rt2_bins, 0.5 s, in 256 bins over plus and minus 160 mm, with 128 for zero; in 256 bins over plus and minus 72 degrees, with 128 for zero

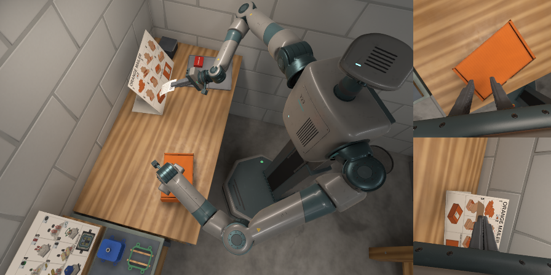R 515 -512 259, 79 -34 -51, 46 -20 86, 0. L 630 -13 164, -6 -9 -99, -74 -67 10, 41. Base. Camera 614 305 1329, -15 -40 -90, -96 28 4

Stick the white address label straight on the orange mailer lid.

0 144 230 112 128 127 132 255 139 131 127 126 130 146 192 128 128 128
